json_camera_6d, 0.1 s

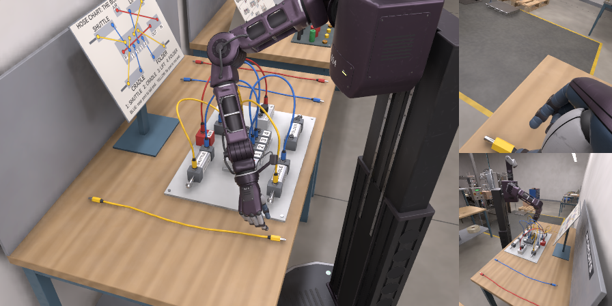R 98 182 1208, 44 70 56, -18 68 -71, 15, tips 12 20 104, 13 58 105, 6 37 62, -8 34 55, -18 33 50. Base. Camera 1839, -1 -77 -64
{"arm": {"position": [0.098, 0.182, 1.208], "rotation": [0.881, -0.207, -0.425, -0.184, 0.679, -0.711], "gripper": 0.015, "thumb": [0.012, 0.020, 0.104], "index": [0.013, 0.058, 0.105], "middle": [0.006, 0.037, 0.062], "ring": [-0.008, 0.034, 0.055], "little": [-0.018, 0.033, 0.050]}, "base": [0.000, 0.000, 0.000]}

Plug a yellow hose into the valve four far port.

{"arm": {"position": [0.095, 0.197, 1.220], "rotation": [0.883, -0.198, -0.426, -0.192, 0.676, -0.711], "gripper": 0.015, "thumb": [0.013, 0.020, 0.104], "index": [0.013, 0.058, 0.105], "middle": [0.005, 0.037, 0.062], "ring": [-0.008, 0.034, 0.055], "little": [-0.018, 0.033, 0.050]}, "base": [0.000, 0.000, 0.000]}
